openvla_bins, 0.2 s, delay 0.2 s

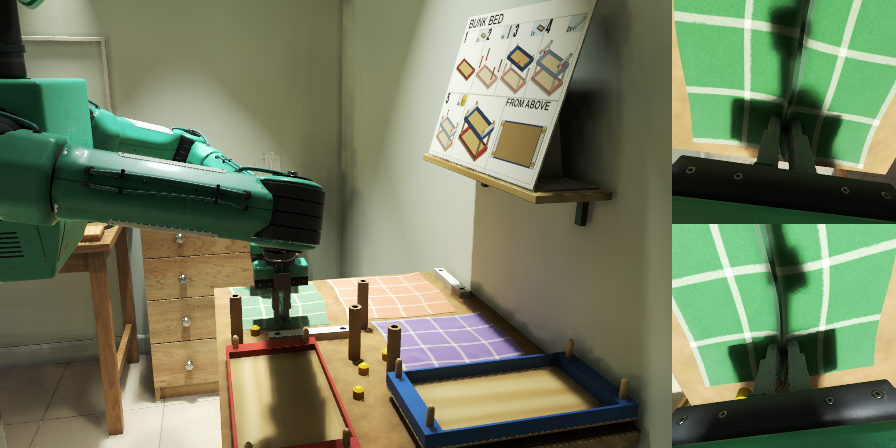R -118 197 1197, 0 97 26, 98 -6 21, 10. L -150 153 1359, -1 96 27, -98 5 -20, 10. Base. Camera 518, 0 -96 -26

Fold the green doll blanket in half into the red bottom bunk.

128 128 127 127 128 127 15 128 128 128 128 128 128 16 128 128 128
